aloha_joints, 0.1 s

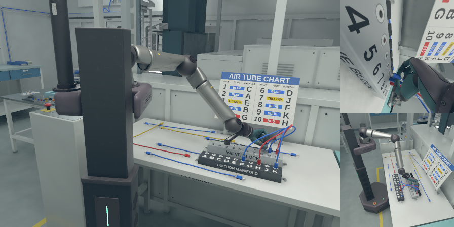R joints 43 98 -42 66 6 -37 -22, 297 -659 63, -29 -78 -56, 94 -34 -1, 0, tips 17 36 106, 19 57 107, 7 45 62, -10 43 56, -22 42 51. Torso joints 881. Base. Camera -822 -265 554, 95 8 -29, 9 -100 2
[0.749, 1.711, -0.735, 1.157, 0.099, -0.639, -0.388, 0.00, 0.017, 0.036, 0.106, 0.019, 0.057, 0.107, 0.007, 0.045, 0.062, -0.010, 0.043, 0.056, -0.022, 0.042, 0.051, 0.881, 0.000, 0.000, 0.000]

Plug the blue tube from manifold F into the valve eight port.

[0.744, 1.720, -0.734, 1.152, 0.112, -0.639, -0.394, 0.00, 0.021, 0.058, 0.091, 0.023, 0.037, 0.093, 0.007, 0.045, 0.062, -0.010, 0.043, 0.055, -0.021, 0.041, 0.052, 0.881, 0.000, 0.000, 0.000]
